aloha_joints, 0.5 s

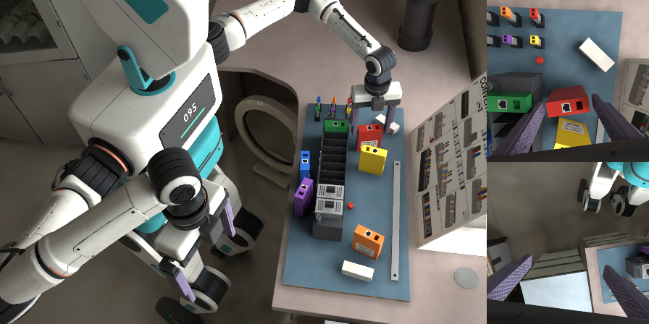R joints 139 57 -104 107 -56 108 -127, 360 -275 412, 0 0 -100, 0 100 0, 128. L joints 95 68 -109 95 90 -76 -35, 452 410 100, 0 0 -100, 88 48 0, 85. Torso joints 306. Base. Camera 658 -513 1138, -38 50 -78, 87 48 -11
[1.655, 1.190, -1.899, 1.663, 1.575, -1.319, -0.603, 0.67, 2.425, 0.987, -1.812, 1.868, -0.979, 1.888, -2.220, 1.00, 0.306, 0.000, 0.000, 0.000]

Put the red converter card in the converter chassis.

[1.653, 1.186, -1.907, 1.659, 1.575, -1.308, -0.604, 0.44, 2.420, 0.991, -1.815, 1.877, -0.983, 1.881, -2.219, 1.00, 0.310, 0.000, 0.000, 0.000]
